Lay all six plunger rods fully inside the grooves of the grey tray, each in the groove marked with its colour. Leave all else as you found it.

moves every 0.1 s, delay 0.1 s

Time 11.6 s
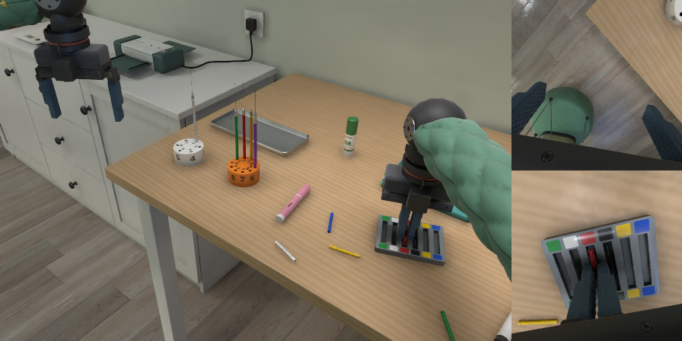C534 R567630397499600500595501470005e567575269 L423589432500600500599500489110e298551416

hold
R499498499500500499513
hold
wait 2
R499496499
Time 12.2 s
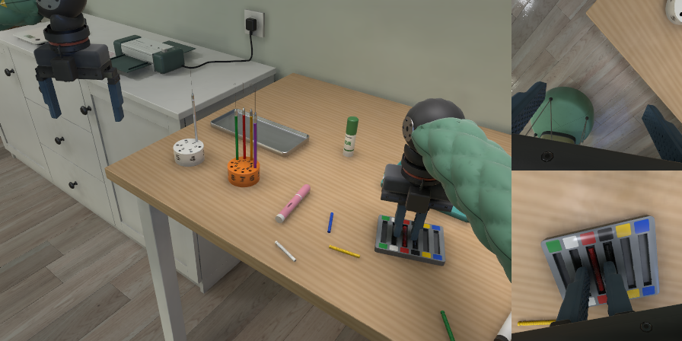C534 R567630397500600500595500470018e567575269 L423589432500600500599500489110e298551416

R498489499
R496481498500497500500
R489477496500487500500
R482478494500476500500
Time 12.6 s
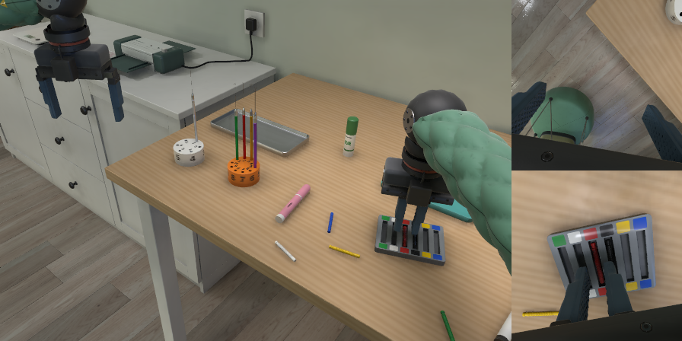C534 R566626396500600500596500473018e567575269 L423589432500600500599500489110e298551416

R477485492500469500500
R474494491500466500500
R473498491500465500500
R474498491500466500500
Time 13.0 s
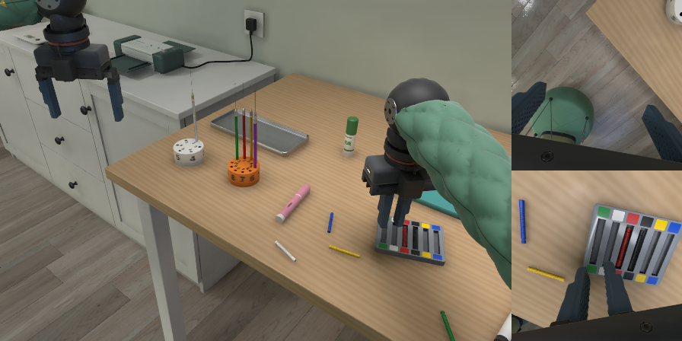C534 R557621394500600501598500519018e567576268 L423589432500600500599500489110e298551416

R473498491500466500500
R472499491500465500500
R472501491500466500500
R474503492499467500500
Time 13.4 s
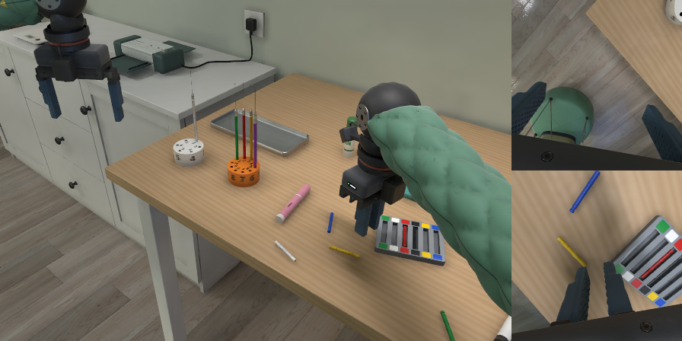C534 R545621390500600501577499564018e567579266 L423589432500600500599500489110e298551416

R480505493499471500500
R485506495500477500500
R492504497500487500500
R497500498
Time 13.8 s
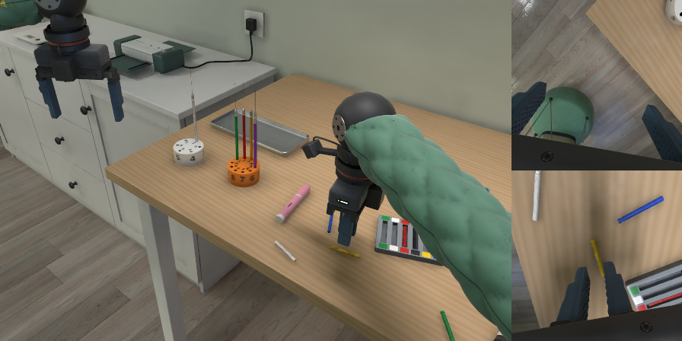C534 R538624388500600500547500588018e567580265 L423589432500600500599500489110e298551416

hold
hold
R500506500
R501515501500500501500
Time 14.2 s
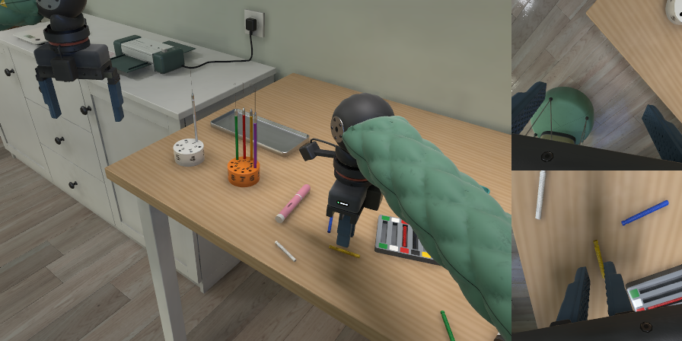C534 R538625388500600500546500589018e567580265 L423589432500600500599500489110e298551416

R501517501
R501514501
R500509500
R499505499
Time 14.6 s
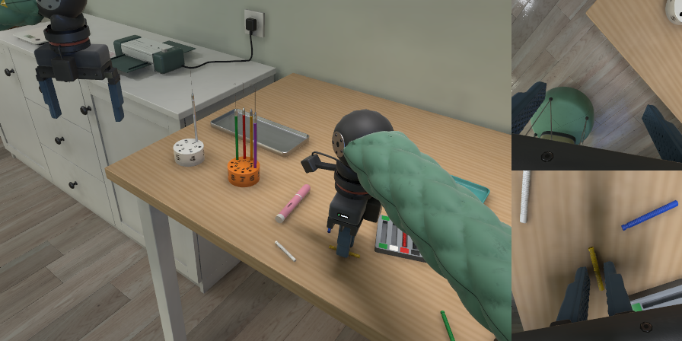C534 R539632389499600499546501589018e567580266 L423589432500600500599500489110e298551416

hold
hold
hold
R499498499501500500482
hold
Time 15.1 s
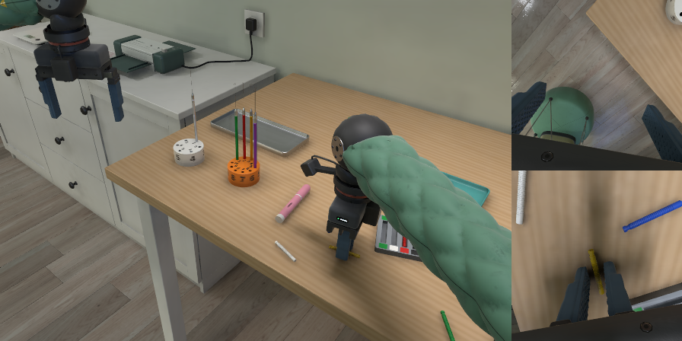C534 R539633389500600500546500589018e567580266 L423589432500600500599500489110e298551416

hold
hold
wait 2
R500493499
R501482499500501500500
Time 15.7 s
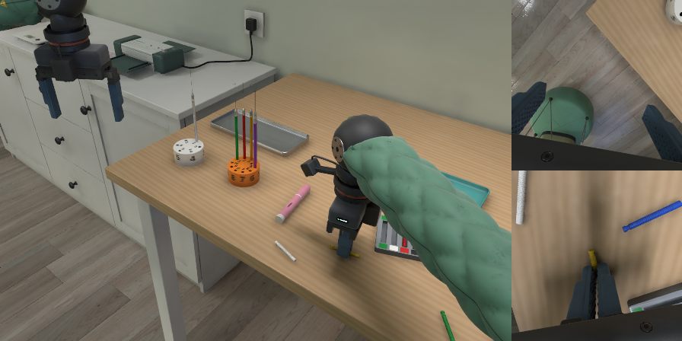C534 R539633389499600501546500589005e567581265 L423589432500600500599500489110e298551416

R506474500500508500500
R516472501500519500500
R524478502499528500500
R530488503499532500500
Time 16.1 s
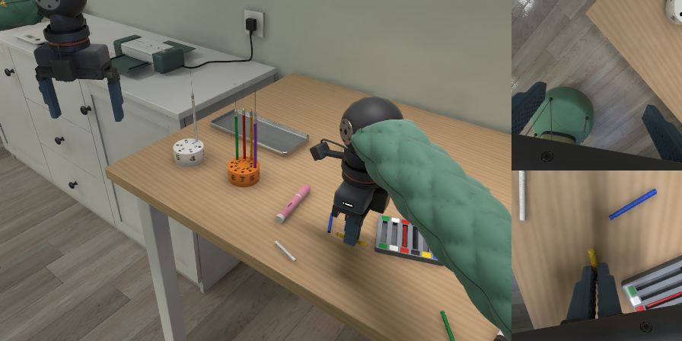C534 R542625389499600501557500582005e567580265 L423589432500600500599500489110e298551416

R532496504500534499500
R533498504500535499500
R532498503500535499500
R532498503500534500500
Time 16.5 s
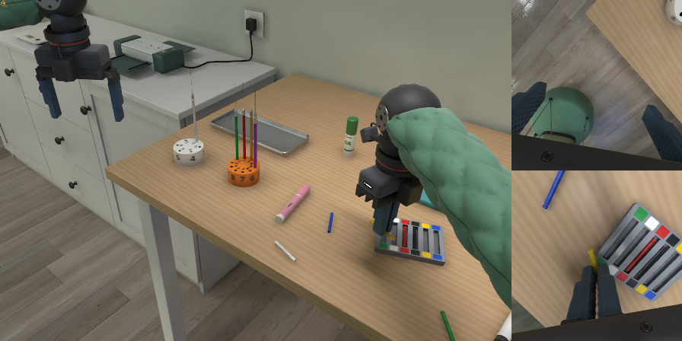C534 R556622391499600500589500546005e567579265 L423589432500600500599500489110e298551416

R531499503500534500500
R531501504500534499500
R528504503500531499500
R521506502500527499500
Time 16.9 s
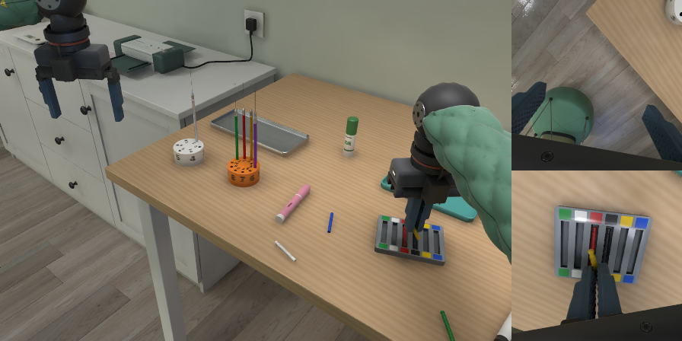C534 R569623393499600500600501497005e567578266 L423589432500600500599500489110e298551416

R512505500501519500500
R504501500
hold
hold
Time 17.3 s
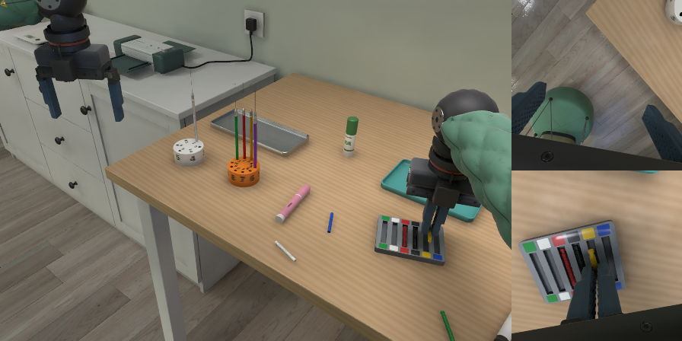C534 R576625394499600501595501469005e567577267 L423589432500600500599500489110e298551416

hold
hold
R499503498
R499507498499500499500
R499509499
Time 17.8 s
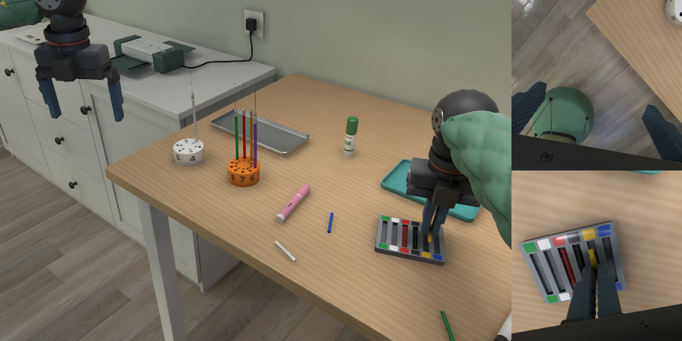C534 R576626394500600501595501470005e567577267 L423589432500600500599500489110e298551416

R498507500
R499505499
R499501498
R499499498
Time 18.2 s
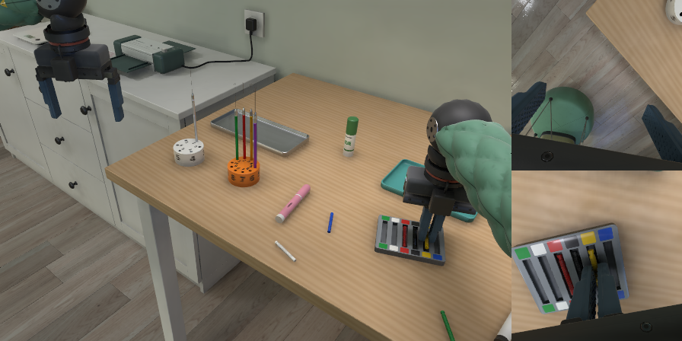C534 R576630394500600500595499470005e567577267 L423589432500600500599500489110e298551416

hold
hold
R499498499500500500513
hold
hold
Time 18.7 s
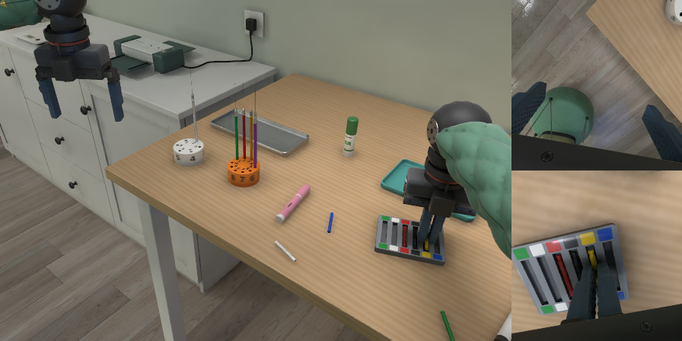C534 R576630394500600500595500470007e567577267 L423589432500600500599500489110e298551416

hold
R499493498
R498485496
R496478485500498500500
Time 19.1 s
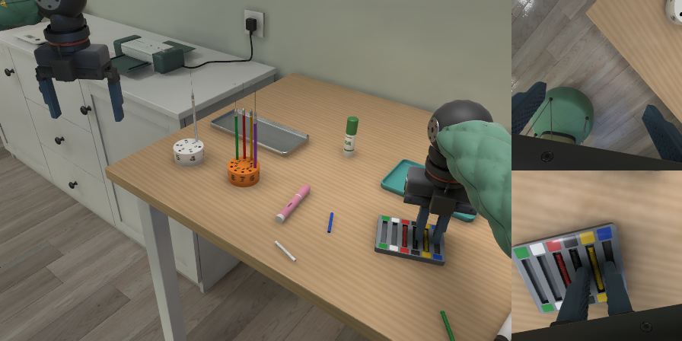C534 R576629394500600500595500470018e567577267 L423589432500600500599500489110e298551416

R493476466500495500500e499533480
R491482450500492501500e496551469
R489491441500491501500e491559463
R488499437500491500500e486562463 L499499499
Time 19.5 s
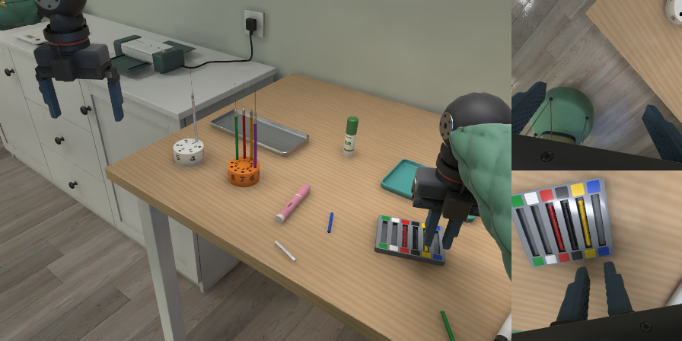C534 R573621379500600501597500477018e566592258 L423589432500600500599500489110e298551416

R488501438499491500500e482558464
R489506444499491500500e483543466
R491507457499492500500e487522470
R494506473499495500500e493505479
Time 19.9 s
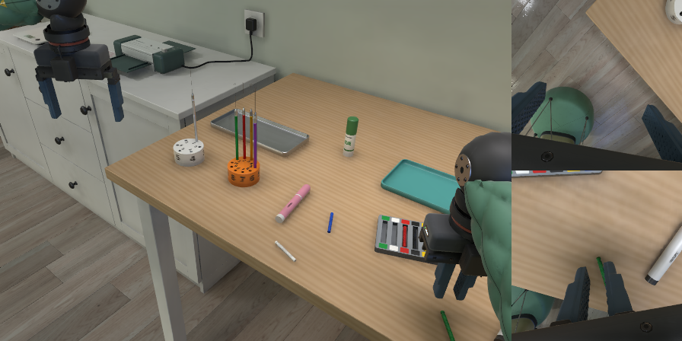C534 R569623355500600501599500490018e559618242 L423589432500600500599500489110e298551416

R497502488 L498498500
R499500496499499500500
hold
hold
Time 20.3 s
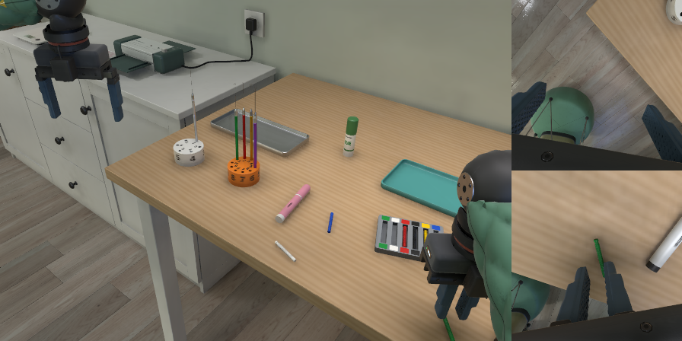C534 R568625350500600500600500493018e556620235 L422589432500600500599500489110e298551416

R501506499e502491497
R503514499e502486491 L499498499
R503517499e503481491
R501513499500499500500e503482493
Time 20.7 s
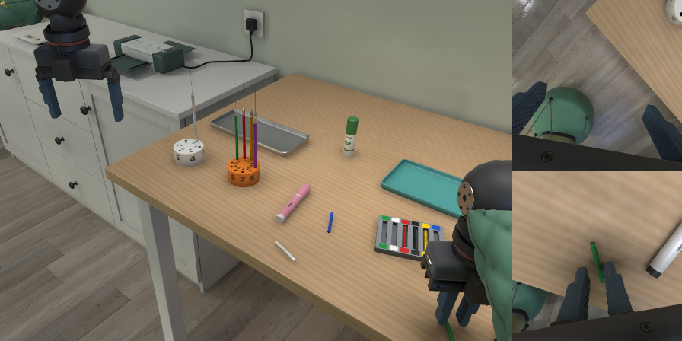C534 R569629350500600500600500493018e556618233 L423589432500600500599500489110e298551416

R499509499e502488497
R499505499
hold
R499499499
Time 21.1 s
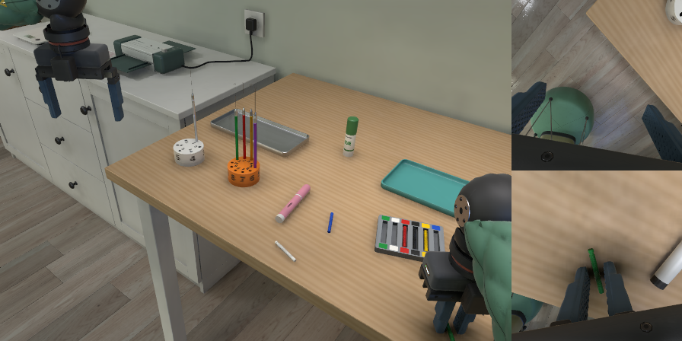C534 R569633350500600500600500494018e556614230 L423589432500600500599500489110e298551416

hold
hold
R499498500500500500482
hold
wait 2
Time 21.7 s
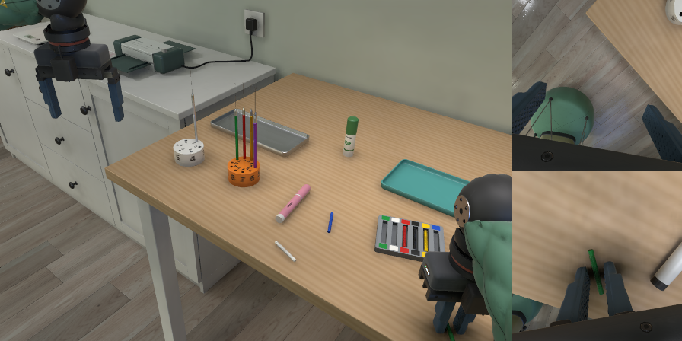C534 R569633351500600500600500494015e556614230 L423589432500600500599500489110e298551416

hold
hold
R498492500
R498482501
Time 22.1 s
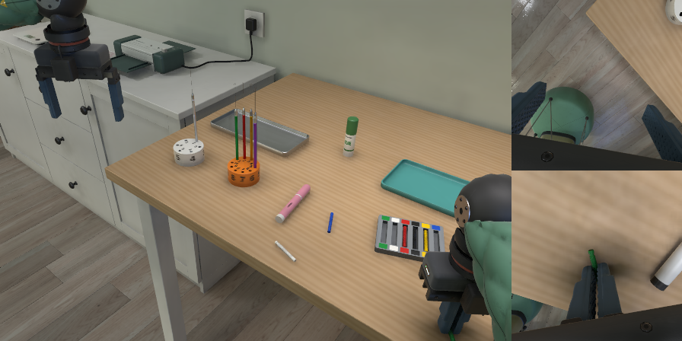C534 R569633351500600500600500494005e556614230 L423589432500600500599500489110e298551416

R496475511500502500500
R493472527500504500500
R490477541500506499500
R488488548500507499500
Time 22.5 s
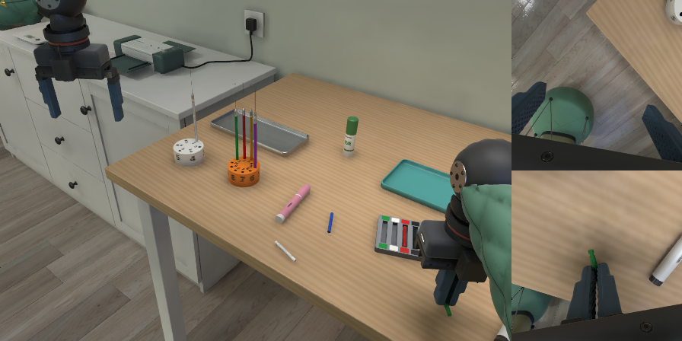C534 R568623359500600500600500490005e560609237 L423589432500600500599500489110e298551416

R487496551501507500500
R487498553501507500500
R486499552501508500500
R486501552501508500500
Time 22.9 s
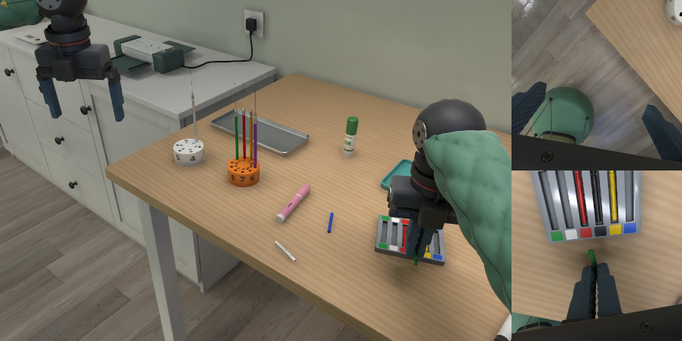C534 R563622381500600499598500480005e566591254 L423589432500600500599500489110e298551416

R488504546501507500500
R491506535501505500500e500467537
R494505520501504500500e499483525
hold
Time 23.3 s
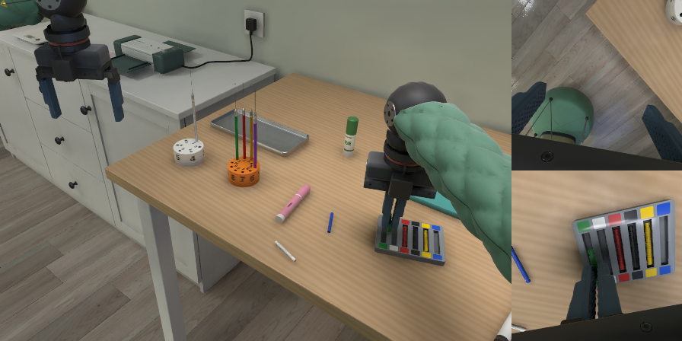C534 R559625398500600499596500471005e567574271 L423589432500600500599500489110e298551416

R499499501 L499498498
hold
hold
R499503499
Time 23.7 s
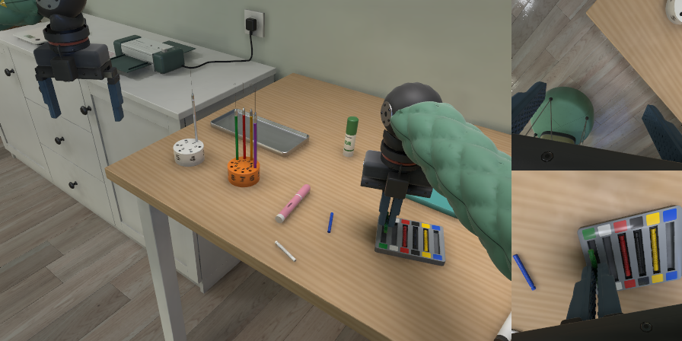C534 R558625399500600500595500470005e567573273 L422589432500600500599500489110e298551416

R499507499
R499508499
R499507499 L499498499
R499505499
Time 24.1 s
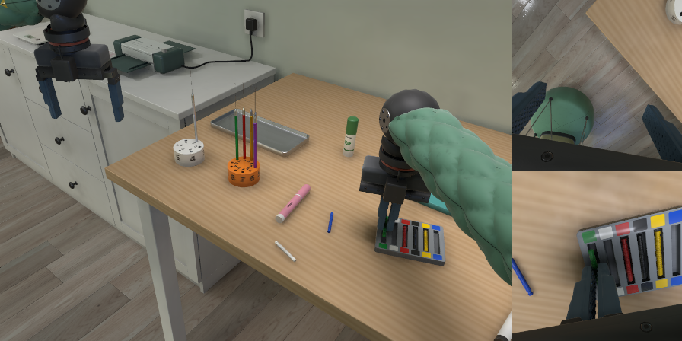C534 R558629400500600500595500469005e567574273 L423589432500600500599500489110e298552416

R499502499
hold
hold
hold
R499498499501500500513
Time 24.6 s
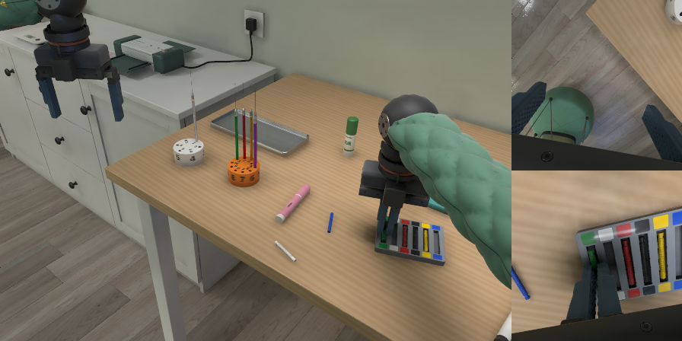C534 R558630400500600500595500469005e567574273 L423589432500600500599500489110e298552416

hold
hold
hold
R498493499
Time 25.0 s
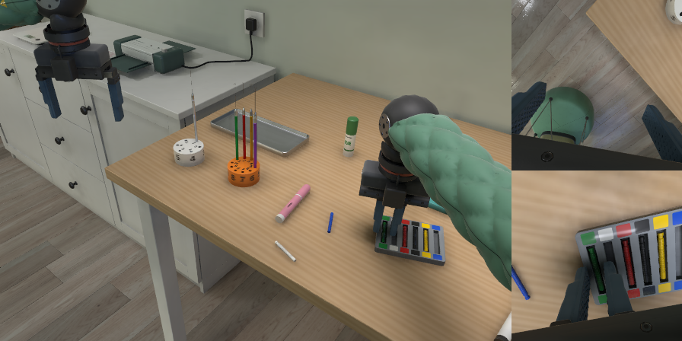C534 R558630400500600501595500469018e567574272 L423589432500600500599500489110e298552416

R497485499500499500500
R488479496500493500500
R473477492500485500500
R459482489500478500500
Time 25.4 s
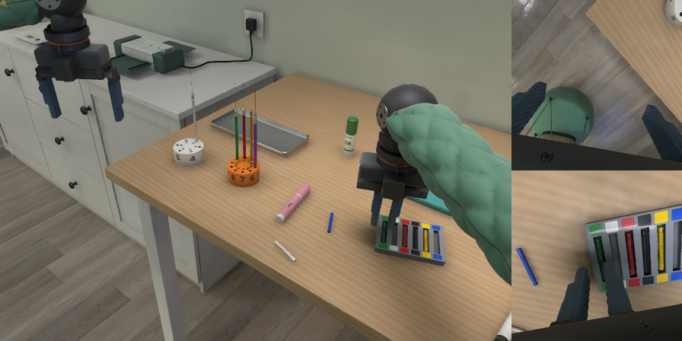C534 R555625399500600501597500476018e567574272 L423589432500600500599500489110e298552416

R451490488500474500500
R448496487500473500500
R447498486500472500500
R448500486500472500500
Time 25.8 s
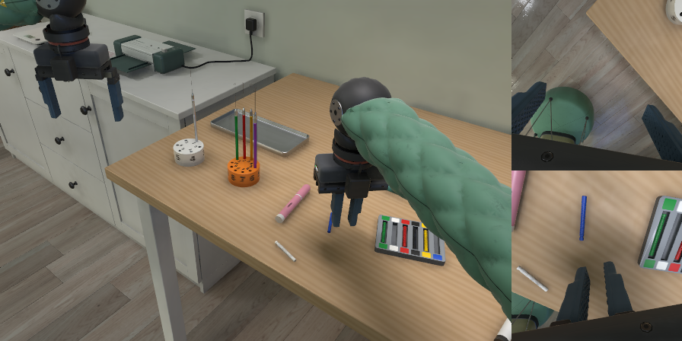C534 R535621394500600501599500513018e567574271 L422589432500600500599500489110e298552416

R448502486499473500500
R454504488499475500500
R464506491500478501500
R478506494500485501500
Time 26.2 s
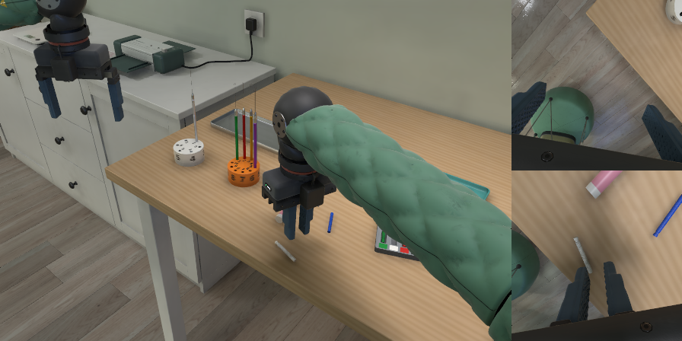C534 R515623389501600500587499549018e567571274 L422589432500600500599500489110e298552416

hold
hold
R499498499
hold
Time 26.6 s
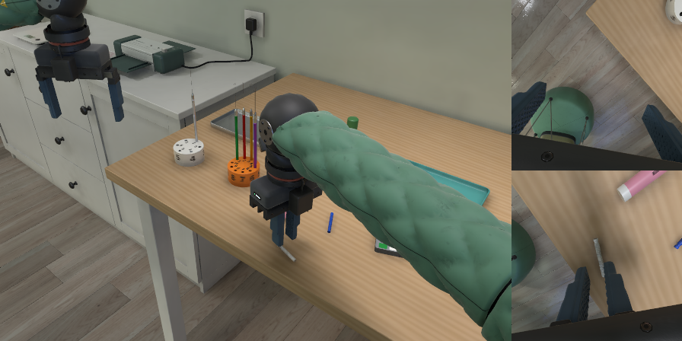C534 R512625388500600500582500557018e567570274 L423589432500600500599500489110e298552416

hold
R501506501
R502514502
R501517502
R500514500
